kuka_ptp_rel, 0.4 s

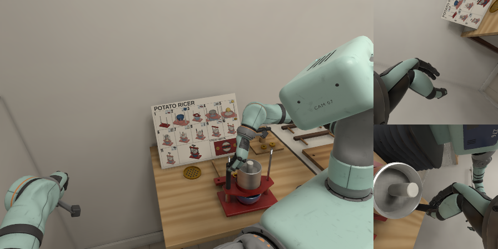R joints 63 59 -50 116 -89 75 71, 398 -70 190, 34 38 -86, -76 65 -2, 10, tips 12 26 105, 18 46 105, 4 49 105. L joints 14 93 0 106 94 -47 5, 521 442 271, 40 17 -90, -84 47 -28, 34, tips 12 -16 104, 18 -63 105, 4 -63 105. Torso joints 260. Base. Camera -83 376 745, 75 -44 -50, -54 -84 -7

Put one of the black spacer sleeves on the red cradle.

R: PTP_REL {A1 -0.07, A2 0.02, A3 0.00, A4 0.10, A5 -0.04, A6 -0.06, A7 0.07}
R: GRIP(14.3)
R: SET_thumb({thumb_x -1.0, thumb_y -12.0, thumb_z 3.4})
R: SET_index({index_x 0.4, index_y 8.1, index_z 2.6})
R: SET_middle({middle_x -0.1, middle_y 5.9, middle_z 1.5})
